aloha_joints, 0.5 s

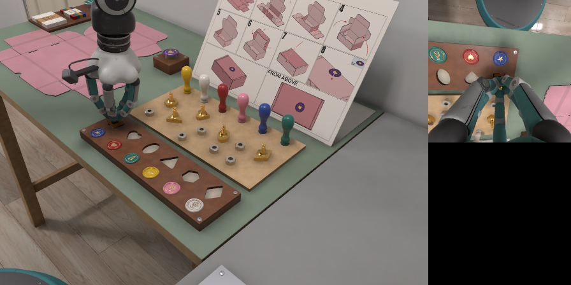R joints 6 35 122 7 29 -67, 462 -31 49, -10 7 -99, 59 81 -1, 3, tips 0 -7 147, 8 -2 148, 6 8 148, -6 9 147, -8 -1 147. Torso joints 726. Camera 248 -753 527, 43 67 -61, 85 -53 1
[0.113, 0.619, 2.124, 0.116, 0.511, -1.163, 0.02, 0.000, -0.007, 0.147, 0.008, -0.002, 0.148, 0.006, 0.008, 0.148, -0.006, 0.009, 0.147, -0.008, -0.001, 0.147, 0.726]

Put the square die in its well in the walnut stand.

[0.114, 0.633, 2.117, 0.116, 0.496, -1.165, 0.00, 0.000, 0.003, 0.141, -0.009, 0.003, 0.136, -0.006, -0.006, 0.136, 0.003, -0.006, 0.136, 0.010, 0.007, 0.134, 0.726]
